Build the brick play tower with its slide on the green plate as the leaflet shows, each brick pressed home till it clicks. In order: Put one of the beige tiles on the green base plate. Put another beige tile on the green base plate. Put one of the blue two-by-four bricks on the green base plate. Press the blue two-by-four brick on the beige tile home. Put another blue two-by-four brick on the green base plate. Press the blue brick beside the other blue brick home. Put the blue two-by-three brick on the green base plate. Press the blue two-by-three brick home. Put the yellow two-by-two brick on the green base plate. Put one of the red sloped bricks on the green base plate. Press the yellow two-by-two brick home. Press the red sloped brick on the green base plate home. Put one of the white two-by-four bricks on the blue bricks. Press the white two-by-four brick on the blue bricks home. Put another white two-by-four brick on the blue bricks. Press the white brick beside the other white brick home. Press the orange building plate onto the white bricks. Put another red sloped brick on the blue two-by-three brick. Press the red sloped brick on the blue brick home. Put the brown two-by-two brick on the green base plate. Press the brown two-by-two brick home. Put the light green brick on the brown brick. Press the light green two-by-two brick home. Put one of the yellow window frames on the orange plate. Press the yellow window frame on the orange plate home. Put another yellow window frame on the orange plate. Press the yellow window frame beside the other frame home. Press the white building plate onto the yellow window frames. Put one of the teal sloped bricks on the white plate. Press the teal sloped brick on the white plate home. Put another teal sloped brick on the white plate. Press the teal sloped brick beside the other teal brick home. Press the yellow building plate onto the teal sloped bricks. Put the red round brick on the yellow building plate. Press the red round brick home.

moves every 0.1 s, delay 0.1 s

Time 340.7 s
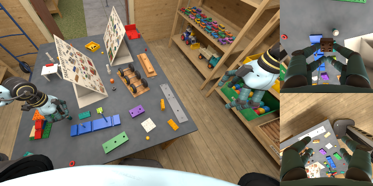C556 R576584306492600501489500401075t518454631i519546631m481546631r481454631e626544247 L399635305509600502478500598026t518522630i519479631m481493627r481507626e373540240 E504556

L440524469500503501500
L449521473500503501500
L458517478
L471512484
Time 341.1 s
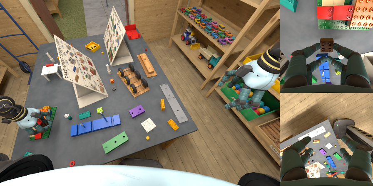C556 R576584307492600501489500401075t518454631i519546631m481546631r481454631e627544247 L379644295509600502482500598026t518522630i519479631m481493627r481507626e374538236 E504556

L484506490
hold
hold
hold
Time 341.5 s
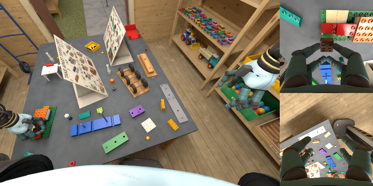C556 R576584307492600501489500401075t518454631i519546631m481546631r481454631e627544247 L374646291509600502483500598026t518522630i519479631m481493627r481507626e374538236 E504556

hold
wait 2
L502499499
hold
hold
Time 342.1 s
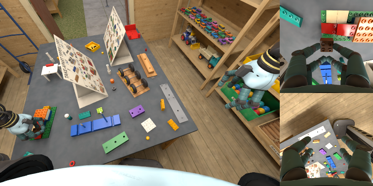C556 R576584307492600501489500401075t518454631i519546631m481546631r481454631e627544247 L374646291509600502483500598026t518522630i519479631m481493627r481507626e374538236 E504556

hold
hold
L501503499
L501507499499500500500
L502514498
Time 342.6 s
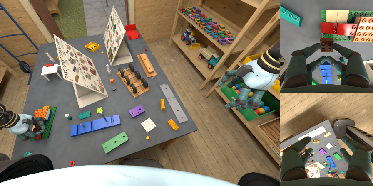C556 R576584307492600501489500401075t518454631i519546631m481546631r481454631e627544247 L374647291509600502483500598026t518522630i519479631m481493627r481507626e374538236 E504556

L501519498
L501523499
L500523499
L500520499
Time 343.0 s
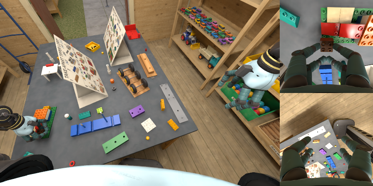C556 R576584307492600501489500401075t518454631i519546631m481546631r481454631e627544247 L374654291509600501483501598026t518522630i519479631m481493627r481507626e373542240 E504556

L500514499
L501508499
hold
hold
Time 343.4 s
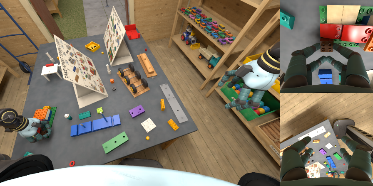C556 R576584306492600501489500401075t518454631i519546631m481546631r481454631e627544247 L374658291509600501483501598026t518522630i519479631m481493627r481507626e373544242 E504556

hold
L499499499
hold
L498500498
L499502498
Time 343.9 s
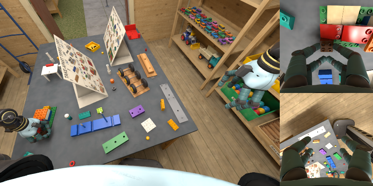C556 R576584307492600501489500401075t518454631i519546631m481546631r481454631e627544247 L374658291509600501483501598026t518522630i519479631m481493627r481507626e373544242 E504556

hold
L501502499
hold
hold
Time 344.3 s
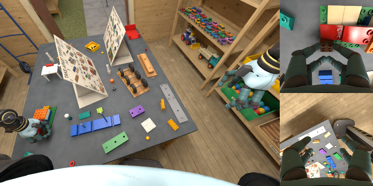C556 R576584307492600501489500401075t518454631i519546631m481546631r481454631e626544247 L374659291509600501483501598026t518522630i519479631m481493627r481507626e373545242 E504556

hold
Lt500493499i500514496m500501500r500499500
Lt500498500i500505499
Lt500501500i500499500m500499500r500501500
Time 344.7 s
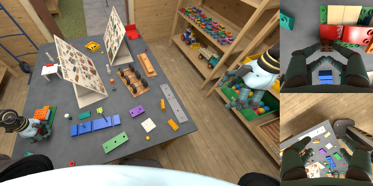C556 R576584307492600501489500401075t518454631i519546631m481546631r481454631e627544247 L374659291509600501483501598027t518523631i519479631m481493627r481507627e373545242 E504556

Lt500503500i500497500m500497500r500503500
L500501500t500505499i500495499m500495500r500505500
Lt500507500i500493500m500485503r500515503
L500500499t500504500i500495500m500484503r500516503
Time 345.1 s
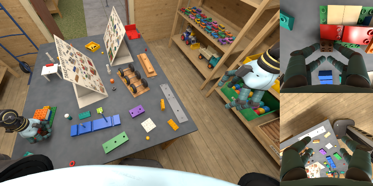C556 R576584307492600501489500401075t518454631i519546631m481546631r481454631e627544247 L374659291509600501483501598037t518528630i519475631m481488628r481513627e373545242 E504556

Lt500500501m500486503r500514503
L500498499i500499500m500491502r500509502
L501494499t500499500
L501489499m500497501
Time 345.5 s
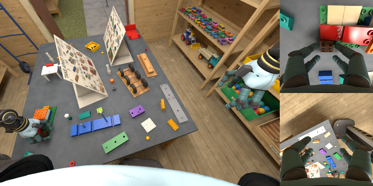C556 R576584306492600501489500401075t518454631i519546631m481546631r481454631e627544247 L374659291509600501483501598040t518528631i519472631m481474631r481526631e373545242 E504556

L500485499
L500484499
L500487499
L500491499t500495500i500505500m500505500r500496500
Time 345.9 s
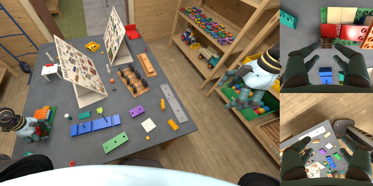C556 R576584307492600501489500401075t518454631i519546631m481546631r481454631e627544247 L374654291509600501483501598040t518528631i519472631m481473631r481527631e373542240 E504556

L500495499
Lt500495500i500505500m500505500r500496500
Lt500495500i500505500m500505500r500496500
Lt500495500i500505500m500505500r500496500
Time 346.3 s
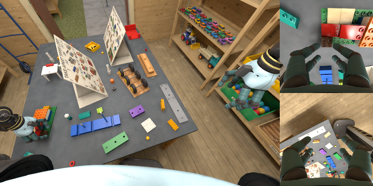C556 R576584307492600501489500401075t518454631i519546631m481546631r481454631e627544247 L374653291509600501483501598029t518522631i519477631m481478631r481523631e373541239 E504556

Lt500495500i500505500m500505500r500496500
Lt500495500i500505500m500505500r500496500
Lt500495500i500505500m500505500r500496500
Lt500495500i500505500m500505500r500496500
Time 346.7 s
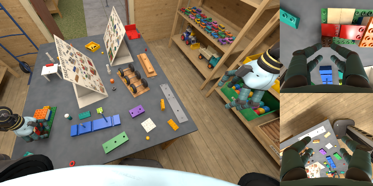C556 R576584307492600501489500401075t518454631i519546631m481546631r481454631e627544247 L374653291509600501483501598017t518516631i519483631m481484631r481518631e373541239 E504556

Lt500495500i500505500m500505500r500496500
Lt500495500i500505500m500505500r500496500
Lt500495500i500505500m500505500r500496500
Lt500495500i500505500m500505500r500501500
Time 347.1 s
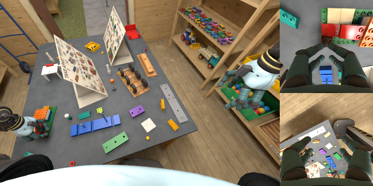C556 R576584307492600501489500401075t518454631i519546631m481546631r481454631e627544247 L374653291509600501483501598005t518510631i519489631m481489631r481514631e373541239 E504556

Lt500495500i500505500m500505500
Lt500496500i500505500m500505500
Lt500499500i500501500m500501500r500499500
Lt500493497i500511495m500511495r500487496
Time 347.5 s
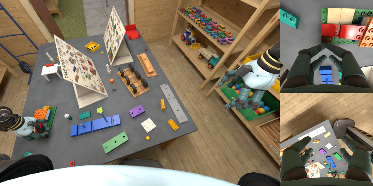C556 R576584307492600501489500401075t518454631i519546631m481546631r481454631e627544247 L374653291509600501483501598000t518506631i519492632m481494631r481516631e373541239 E504556

L500503499t500496498i500506497m500505497r500493498
L500507499t500494497i500509496m500507496r500492497
L500508499t500497499i500505498m500502499r500498500
L500507500
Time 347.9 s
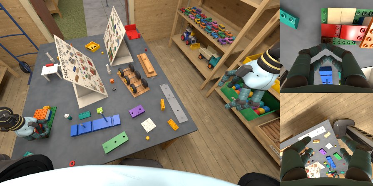C556 R576584307492600501489500401075t518454631i519546631m481546631r481454631e627544247 L374655291509600501483501598000t518505631i519493631m481497629r481510630e373542240 E504556

L499506500
L499508499t500488494i500519490m500515491r500484492
L498509499t500479487i500532479m500528480r500471482
L498509499t500475483i500537471m500533473r500465475
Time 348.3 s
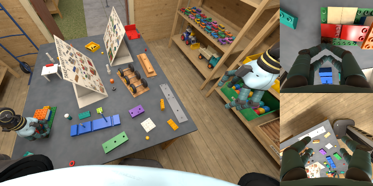C556 R576584307492600501489500401075t518454631i519546631m481546631r481454631e626544247 L373656291508600501482501598000t518504630i519494630m481498629r481509629e372543241 E504556

L498509500
hold
L498509501500501499500i500535473
hold
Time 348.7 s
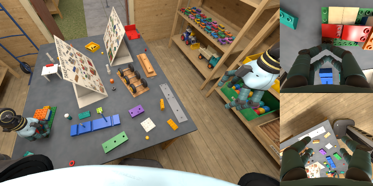C556 R576584307492600501489500401075t518454631i519546631m481546631r481454631e625544248 L373656291508600500483501598000t518504630i519495629m481499629r481508629e372544242 E504556

L498505501
L499502501
L499497500t500478485i500532477m500529477r500470479
L499491500t500482488i500528481m500524482r500475483
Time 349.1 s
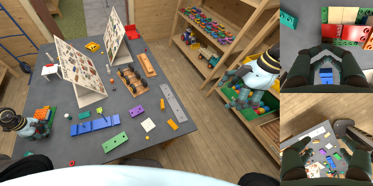C556 R576584307492600501489500401075t518454631i519546631m481546631r481454631e626544247 L373656291508600500483501599000t518504630i519494630m481499629r481508629e373543241 E504556

L500484500t500493494i500516489m500512490r500485490
L501478499t500514500i500492499m500487500r500507499
L501478498t500524502i500473502m500469503r500524502
L501482498t500526502i500471503m500469503r500526503
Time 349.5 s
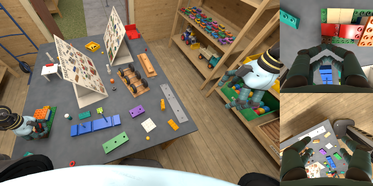C556 R576584306492600501489500401075t518454631i519546631m481546631r481454631e627544247 L374650291509600501483501599010t518515630i519488629m481489629r481514629e374539238 E504556

L501489499t500519501i500478502m500477502r500520502
Li500490500m500490500r500509500
Lt500503500i500497500r500502500
hold
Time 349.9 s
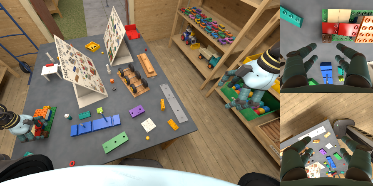C556 R576584307492600501489500401075t518454631i519546631m481546631r481454631e627544247 L374647291509600501483501599050t518533631i519467631m481467631r481533631e374538237 E504556

Lt500499500i500501500m500501500
Lr500499500
L505495502t500498500i500504500m500504500r500496500
L514489507500499500500t500491498i500515497m500515497r500485497e500501497
L526484514500498500500t500496500i500506499m500506499r500494499
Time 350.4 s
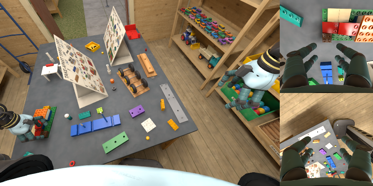C556 R576584307492600501489500401075t518454631i519546631m481546631r481454631e627544247 L375646292509600501483501599043t518530631i519471631m481472631r481529631e374538237 E504556

L540485521500496500500t500500501i500499500m500498500r500501500
L551488527500495500500i500494501
L559492531500493500500m500495501r500505501
L563495533501493500500
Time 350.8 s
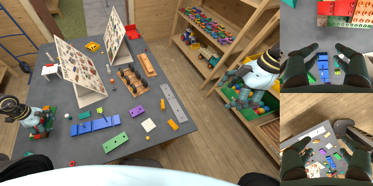C556 R576584307492600501489500401075t518454631i519546631m481546631r481454631e626544247 L390642300508600501478501597042t518530631i519471631m481471631r481529630e373541240 E504556

L564497534501492500500
L565499534501492500500
L565500535501492500500
L566502535501492500500
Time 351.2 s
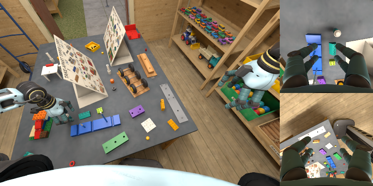C556 R576584306492600501489500401075t518454631i519546631m481546631r481454631e626544247 L412641312508600502469501595043t518530631i519471631m481470631r481530631e373553251 E504556

L565504535501492500500
L562508533501493500500
L556511530501494499500e526536543
L545516523501495499500
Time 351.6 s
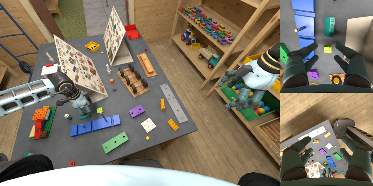C556 R576584306492600501489500401075t518454631i519546631m481546631r481454631e626544246 L433644324508600503461501592043t518530631i519470631m481470631r481530631e380568267 E504556

L532520516501496500500
L520518509
L510512504
hold
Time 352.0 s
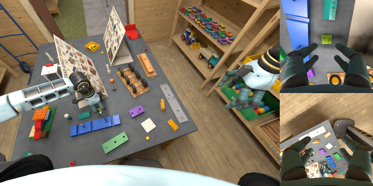C556 R576584306492600501489500401075t518454631i519546631m481546631r481454631e626544246 L441650329507600503458500591043t518530631i519470631m481470631r481530631e386574274 E504556

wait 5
L499500499
hold
hold
L498506499
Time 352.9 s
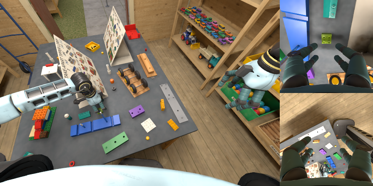C556 R576584306492600501489500401075t518454631i519546631m481546631r481454631e626544246 L441650329508600504458500591043t518530631i519470631m481470631r481530631e386575274 E504556

L498513498
L498519498
L499522498500500499500
L499521498
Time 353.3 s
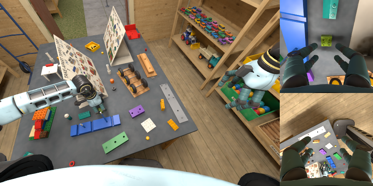C556 R576584306492600501489500401075t518454631i519546631m481546631r481454631e626544246 L441656329508600503458500591043t518530631i519470631m481470631r481530631e387577274 E504556

L500518499
L500512499
L500508499t500493499i500506500m500506500r500494500
Lt500497499i500504500m500504500r500496500
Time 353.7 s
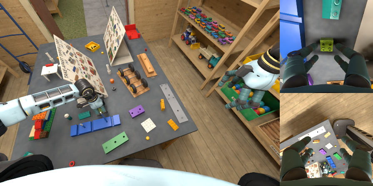C556 R576584306492600501489500401075t518454631i519546631m481546631r481454631e626544246 L441661329508600503458500591041t518529631i519471631m481471631r481529631e388579274 E504556

Lt500488497i500518496m500518496r500482496
L500500499t500495500i500505500m500505500r500496500
Li500504501m500504501r500497501
Lt500496499i500508498m500505499r500495499
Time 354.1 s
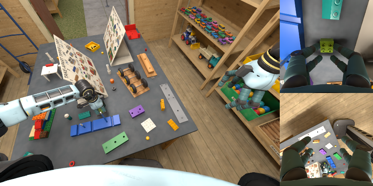C556 R576584306492600501489500401075t518454631i519546631m481546631r481454631e626544246 L441661329508600504458500591029t518523631i519478631m481480630r481520630e388579274 E504556

Lt500485495i500525490m500522491r500478491
Lt500476489i500537479m500534480r500465480
Lm500527484r500472484
Lt501477491i500535482m500518490r500482490
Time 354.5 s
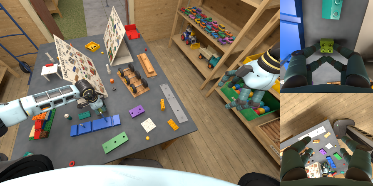C556 R576584306492600501489500401075t518454631i519546631m481546631r481454631e626544246 L441661329508600504458500591025t518521630i519480630m481495625r481505625e388579274 E504556

Lt501479492i500532484m500515492r500485492
Lt500481493i500530486m500513494r500487494
Lt500482494i500528487m500511494r500489494
Lt500483494i500527488m500510495r500490495
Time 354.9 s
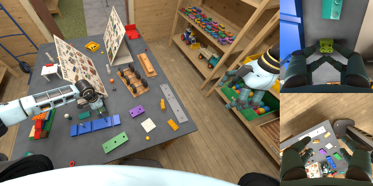C556 R576584306492600501489500401075t518454631i519546631m481546631r481454631e626544246 L441661329508600504458500591025t519521630i519480631m481495626r481506626e388579274 E504556

Lt500484495i500526489m500509496r500491496
L500498499t500485496i500524491m500507497r500493497
L500494499t500486496
L499485499i500523491m500506497r500494497
L498474498500501500500t500487496i500521492m500504498r500496498
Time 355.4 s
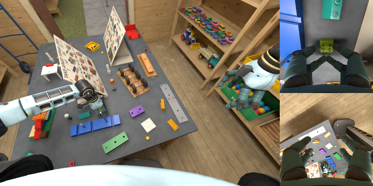C556 R576584306492600501489500401075t518454631i519546631m481546631r481454631e626544246 L441660329508600504458500591026t519521630i519480631m481494626r481506626e388578274 E504556

L494463496500502500500t500489497i500519493m500503499r500497499
L487454492500504500500t500490497i500518493m500502499r500499499
L476451487500505500500i500517494m500501499
L464453480500506500500i501516495m500501500r500499500
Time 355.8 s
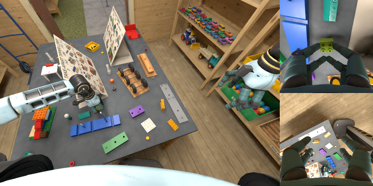C556 R576584306492600501489500401075t518454631i519546631m481546631r481454631e626544246 L438648327508600504460500592026t519522630i519480631m481494627r481507627e382571270 E504556

L452463473499506500500t500491498r500499500
L444475468499507500500m500501500
L439487465499507500500
L437497464500507500500i501515495m500500499r500499500
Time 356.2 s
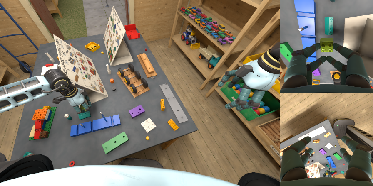C556 R576584306492600501489500401075t518454631i519546631m481546631r481454631e626544246 L423636319509600503467500594026t519522631i519480631m481493627r481507627e374556255 E504556

L436505464500507500500i501514495m500499500r500501500
L436511465500507500500t500492498i501513496m500498501
L437514466499506500500i501513496r500502501
L437516466499506501500i501513496e501478474
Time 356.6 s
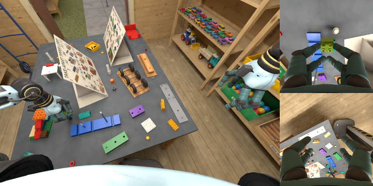C556 R576584306492600501489500401075t518454631i519546631m481546631r481454631e626544247 L401638307509600503475500597026t519522631i519480631m481492627r481508627e373543243 E504556

L440516467500506501500i501513496e502484479
L445514469500506501500i501513496e502489483
L453513473500505501500e502491490
L462510478i501512496
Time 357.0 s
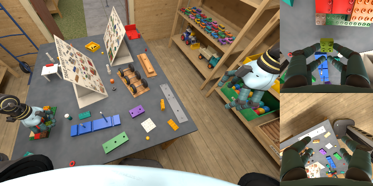C556 R576584306492600501489500401075t518454631i519546631m481546631r481454631e627544247 L382644296509600502482500598026t519522631i519479631m481491628r481509628e374539237 E504556

L473507484500502501500
hold
Lt500493498i501512496m500499500
Li501512496
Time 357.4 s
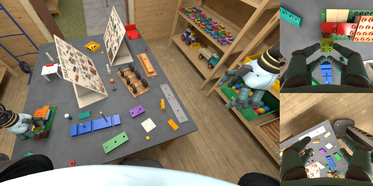C556 R576584307492600501489500401075t518454631i519546631m481546631r481454631e627544247 L373646291509600501484500599026t519522631i519479631m481491628r481509628e374538236 E504556

Li501512496
Lt500492498i501513496
Li502513496m500501500
Li502513496r500499500
Li502513496
L501500499i502513496
Li502513496r500501500
Lt500493498i502512496m500499500
L501499499i502512496r500502500
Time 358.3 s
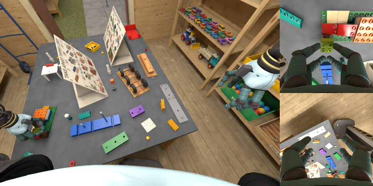C556 R576584307492600501489500401075t518454631i519546631m481546631r481454631e627544247 L373646291508600501484500599027t519522631i519479631m481491628r481510628e374538236 E504556

Li502511496
Lt500492498i502513496r500500499
L500500499t500491498i502514495m500502499r500498499
L500503499500500499500i502515495m500503499r500497499
L500507499500501498500t500490497i502516494r500497499
L500512499i502515495
L500516499501501498500t500492497i502514495m500499500r500500501
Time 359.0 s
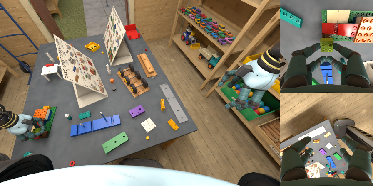C556 R576584307492600501489500401075t518454631i519546631m481546631r481454631e626544247 L373647291510600501484501599026t519522631i519479631m481493627r481508627e374539237 E504556

L501515499t500492498i502513496r500501501
L500512499t500493498i502513496r500502501
L501507499t500492498i502514496r500500499
Lt500491498i502514495m500501500
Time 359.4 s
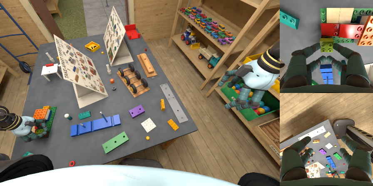C556 R576584307492600501489500401075t518454631i519546631m481546631r481454631e627544247 L373652291511599502485500599026t519522631i519479631m481492627r481509628e373541239 E504556

Li502515495r500499499
Li502515495r500499500
Li503515495
Li503514495
Lt500492498i503513496m500499501r500501501
L499500499i503513496r500502501
Lt500493498i503512496m500498500
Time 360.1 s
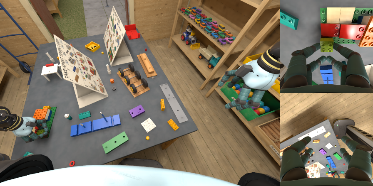C556 R576584307492600501489500401075t518454631i519546631m481546631r481454631e627544247 L373653291511599502485500599026t519522631i519479631m481492628r481508628e373541239 E504556

L500502499i503511496m500498500r500502500
Lt500494498i503511496
L501503499t500493498i503512496
L500502499t500492498i503514496m500502500r500498500
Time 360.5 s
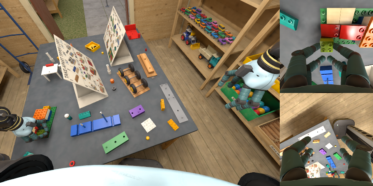C556 R576584307492600501489500401075t518454631i519546631m481546631r481454631e627544247 L373653291511599502485500599027t519522631i519479631m481490628r481510628e373542239 E504556

Lt500489497i503518494m500506498r500494498
Lt500488496i503519493m500507497r500493497
Lt500489497i503518494m500505498r500496498
Lt500490497i503516494m500501499r500499499
